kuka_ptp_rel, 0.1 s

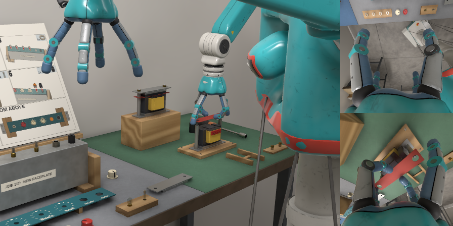R joints 80 109 -127 137 -114 46 88, 206 -455 948, 0 0 -100, -75 66 0, 23, tips 0 -18 111, 79 0 120, 0 18 111, -79 0 120. L joints 92 54 -68 103 -77 96 -21, 436 175 1190, 0 0 -100, 0 -100 0, 126, tips 0 73 123, 73 0 123, 0 -73 123, -73 0 123. Torso joints 562. Base. Camera 288 948 1324, 3 -97 -25, -100 -4 3

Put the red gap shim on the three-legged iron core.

R: PTP_REL {A1 -0.71, A2 -0.73, A3 -0.27, A4 -0.58, A5 -0.78, A6 -1.17, A7 0.56}
R: GRIP(7.8)
